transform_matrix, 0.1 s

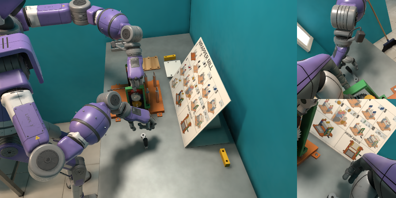R 416 -325 73, 0 1 -100, 95 -33 -1, 50, tips 15 14 124, 24 79 125, 6 79 125, -10 40 66. L 451 -195 182, -1 0 -100, 32 95 0, 4, tips 16 -31 124, 16 -56 126, 6 -45 63, -10 -43 55. Base. Camera 226 -927 878, 25 66 -71, 90 -42 -7
right matrix: 0.327 0.945 -0.004 0.416 0.945 -0.327 0.006 -0.325 0.004 -0.005 -1.000 0.073; gripper: 0.050; thumb: 0.015 0.014 0.124; index: 0.024 0.079 0.125; middle: 0.006 0.079 0.125; ring: -0.010 0.040 0.066
left matrix: -0.948 0.317 -0.012 0.451 0.317 0.948 0.004 -0.195 0.012 0.000 -1.000 0.182; gripper: 0.004; thumb: 0.016 -0.031 0.124; index: 0.016 -0.056 0.126; middle: 0.006 -0.045 0.063; ring: -0.010 -0.043 0.055
base: 0.000 0.000 0.000

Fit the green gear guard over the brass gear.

right matrix: 0.327 0.945 -0.004 0.415 0.945 -0.327 0.006 -0.325 0.004 -0.005 -1.000 0.074; gripper: 0.051; thumb: 0.014 0.013 0.124; index: 0.024 0.080 0.125; ring: -0.010 0.041 0.066
left matrix: -0.948 0.317 -0.012 0.451 0.317 0.948 0.004 -0.194 0.012 0.000 -1.000 0.179; gripper: 0.000; thumb: 0.019 -0.060 0.112; index: 0.022 -0.028 0.112; ring: -0.010 -0.042 0.056
